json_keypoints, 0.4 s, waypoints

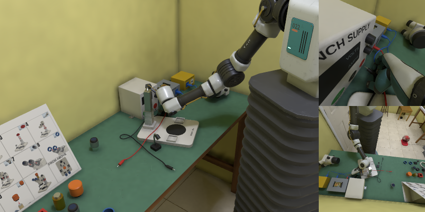R 300 -604 717, 25 -26 -93, -78 -63 -4, 7, tips 18 31 106, 18 62 108, 6 43 74, -10 40 66, -22 39 59. Base. Camera 757 680 1570, -28 -81 -51, -94 35 -4
{"arm": {"points": [269.2, -572.6, 828.4, 310.3, -595.1, 717.1, 289.0, -612.1, 716.0], "thumb": [17.6, 30.6, 106.3], "index": [17.8, 62.5, 107.5], "middle": [5.9, 43.4, 74.4], "ring": [-9.9, 40.1, 65.9], "little": [-21.7, 39.0, 59.3]}, "base": [0.0, 0.0, 0.000]}

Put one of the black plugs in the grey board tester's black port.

{"arm": {"points": [269.1, -572.3, 826.9, 307.8, -596.8, 715.5, 291.6, -610.0, 714.7], "thumb": [17.6, 35.6, 106.3], "index": [18.8, 58.5, 107.5], "middle": [6.7, 43.5, 74.6], "ring": [-10.1, 40.5, 65.2], "little": [-20.8, 39.0, 58.4]}, "base": [-0.2, -0.2, 0.000]}
